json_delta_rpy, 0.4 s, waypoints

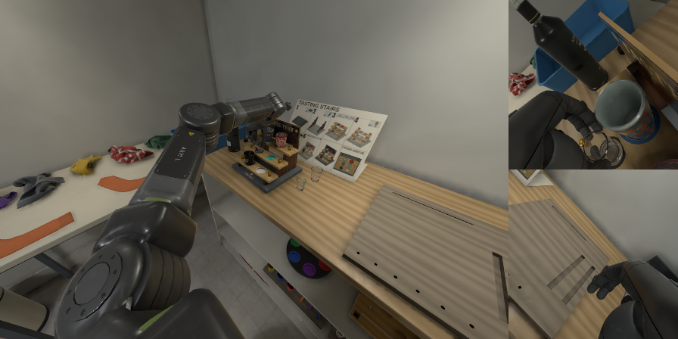R 400 -300 234, 8 2 -100, 96 26 9, 61, tips 14 9 124, 24 85 126, 6 85 125, -10 40 66, -21 39 60. L 580 569 138, 1 0 -100, -7 -100 0, 31, tips 15 -23 124, 24 -69 125, 6 -69 125, -10 -43 56, -22 -42 51. Base. Head 46 34. Camera 76 63 511, 55 59 -59, 72 -70 -3

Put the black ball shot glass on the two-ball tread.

{"right": {"position": {"x": 0.3, "y": 0.2, "z": -0.1}, "rotation": {"roll": 0.1, "pitch": 0.0, "yaw": 0.0}, "thumb": {"thumb_x": 0.1, "thumb_y": -0.5, "thumb_z": 0.0}, "index": {"index_x": 0.0, "index_y": 0.2, "index_z": 0.0}, "middle": {"middle_x": 0.0, "middle_y": 0.2, "middle_z": 0.0}, "ring": {"ring_x": 0.0, "ring_y": 0.0, "ring_z": -0.1}, "little": {"little_x": 0.3, "little_y": 0.1, "little_z": -0.5}}, "left": {"position": {"x": 0.1, "y": 0.1, "z": -0.8}, "rotation": {"roll": 0.0, "pitch": 0.1, "yaw": 0.0}, "grip": 0.46, "thumb": {"thumb_x": 0.0, "thumb_y": 7.2, "thumb_z": 0.0}, "index": {"index_x": 0.0, "index_y": -8.1, "index_z": 0.0}, "middle": {"middle_x": 0.0, "middle_y": -8.6, "middle_z": -0.1}, "ring": {"ring_x": 0.0, "ring_y": 1.0, "ring_z": 1.5}, "little": {"little_x": 0.0, "little_y": 1.0, "little_z": 1.0}}, "base": {"forward": 0.1, "left": 0.1, "turn_left": 0.0}}
